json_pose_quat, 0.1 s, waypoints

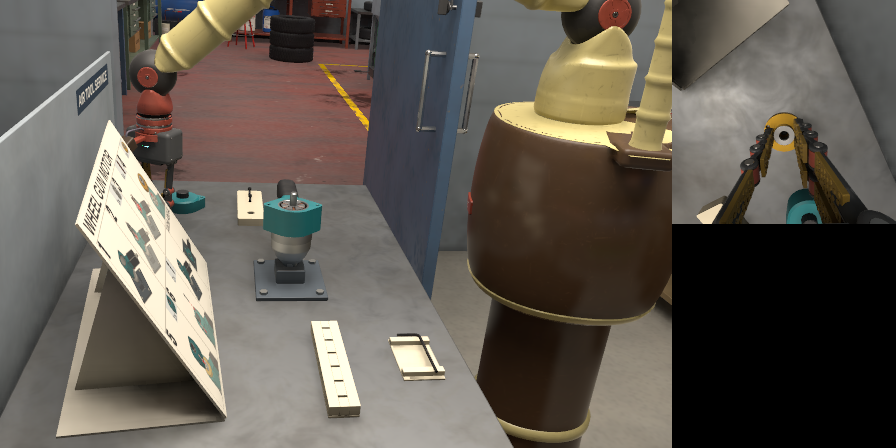R 807 109 39, 1 0 -100, 98 -21 1, 28. Base. Camera 364 1201 527, 8 -92 -39, -99 -12 8
{"arm": {"position": [0.807, 0.109, 0.039], "rotation": [0.002, 0.778, 0.629, 0.004], "gripper": 0.028}, "base": [0.000, 0.000, 0.000]}

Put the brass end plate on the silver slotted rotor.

{"arm": {"position": [0.751, 0.072, 0.099], "rotation": [0.001, 0.669, 0.743, 0.002], "gripper": 0.015}, "base": [0.001, 0.000, 0.000]}
